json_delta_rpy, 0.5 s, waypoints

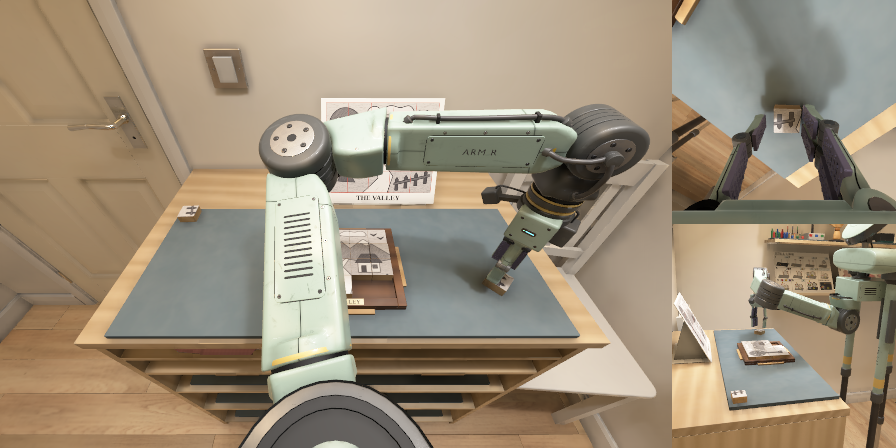R 529 -308 69, 0 0 -100, 72 -69 0, 46. Base. Head 0 45. Camera 238 -1 466, 71 0 -70, 0 -100 0

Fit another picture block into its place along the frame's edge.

{"arm": {"position": {"x": 0.0, "y": -6.0, "z": -2.0}, "rotation": {"roll": -0.3, "pitch": 0.1, "yaw": -1.8}}, "base": {"forward": -0.1, "left": -0.2, "turn_left": 0.0}, "head": {"pan": -0.1, "tilt": 0.1}}
